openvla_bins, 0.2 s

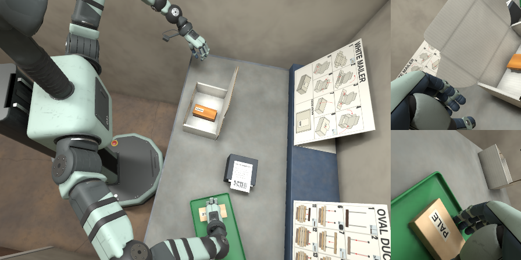R 69 335 857, 15 34 93, -16 -92 36, 66, tips 13 0 105, 17 79 105, 3 79 105, -10 79 102. L 19 -330 957, 21 53 82, -79 -40 46, 19, tips 13 -24 105, 18 -55 105, 4 -55 105, -10 -56 102. Base. Camera 1744, 5 -38 -92

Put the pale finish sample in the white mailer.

128 128 128 128 128 128 205 128 129 128 128 127 128 128 127 128 128 127 128 128 128 128 128 128 128 61 128 128 128 128 128 128 128 128 128 128 128 128 128 128 128
